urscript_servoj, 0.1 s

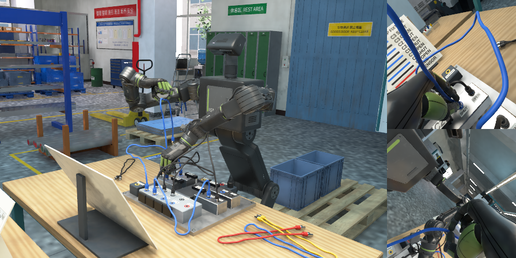R joints 70 41 -44 101 138 -77 -61, 371 -57 381, -11 60 -79, -46 68 58, 0, tips 18 34 107, 20 50 108, 7 45 63, -10 43 56, -22 42 51. L joints 100 27 -126 120 32 -53 106, 441 33 93, 4 -11 -99, -95 30 -7, 0, tips 16 -40 125, 24 -53 126, 6 -48 123, -10 -40 65, -22 -40 58. Torso joints 454. Base. Camera 1359 1123 612, -68 -70 -23, -72 69 3
servoj([1.2142, 0.7079, -0.7682, 1.7611, 2.4167, -1.3459, -1.0604]) # right
rq_move(255) # right
set_thumb([0.018, 0.034, 0.107]) # right
set_index([0.020, 0.050, 0.108]) # right
set_middle([0.007, 0.045, 0.063]) # right
set_ring([-0.010, 0.043, 0.056]) # right
set_little([-0.022, 0.042, 0.051]) # right
servoj([1.7500, 0.4780, -2.1916, 2.1007, 0.5557, -0.9325, 1.8499]) # left
rq_move(255) # left
set_thumb([0.016, -0.040, 0.125]) # left
set_index([0.024, -0.053, 0.126]) # left
set_middle([0.006, -0.048, 0.123]) # left
set_ring([-0.010, -0.040, 0.065]) # left
set_little([-0.022, -0.040, 0.058]) # left
set_torso([0.454])
set_base([0.000, 0.000, 0.0000])

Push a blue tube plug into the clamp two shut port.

servoj([1.2147, 0.7092, -0.7676, 1.7635, 2.4172, -1.3450, -1.0591]) # right
set_thumb([0.018, 0.041, 0.103]) # right
set_index([0.021, 0.042, 0.103]) # right
set_middle([0.007, 0.044, 0.063]) # right
set_little([-0.021, 0.041, 0.051]) # right
servoj([1.7512, 0.4775, -2.1909, 2.1005, 0.5603, -0.9321, 1.8462]) # left
set_thumb([0.015, -0.039, 0.125]) # left
set_index([0.023, -0.053, 0.126]) # left
set_middle([0.006, -0.053, 0.125]) # left
set_little([-0.021, -0.040, 0.058]) # left
set_base([0.000, 0.000, 0.0002])
